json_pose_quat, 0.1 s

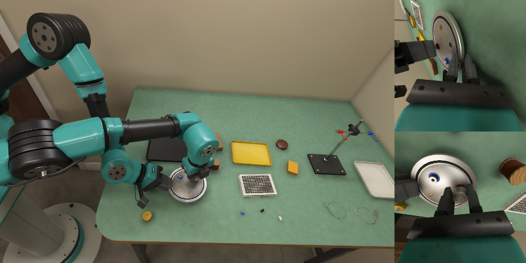R 800 48 49, 0 1 -100, 86 51 0, 29. L 700 20 22, 79 7 -60, -60 -5 -80, 13. Camera 758 -342 708, 5 67 -74, 100 3 9
{"right": {"position": [0.800, 0.048, 0.049], "rotation": [0.004, -0.495, -0.869, -0.004], "gripper": 0.029}, "left": {"position": [0.700, 0.020, 0.022], "rotation": [0.327, -0.660, 0.605, -0.302], "gripper": 0.013}}

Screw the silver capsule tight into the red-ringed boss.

{"right": {"position": [0.799, 0.048, 0.049], "rotation": [0.006, -0.680, -0.733, -0.002], "gripper": 0.025}, "left": {"position": [0.700, 0.021, 0.021], "rotation": [0.324, -0.662, 0.605, -0.301], "gripper": 0.009}}
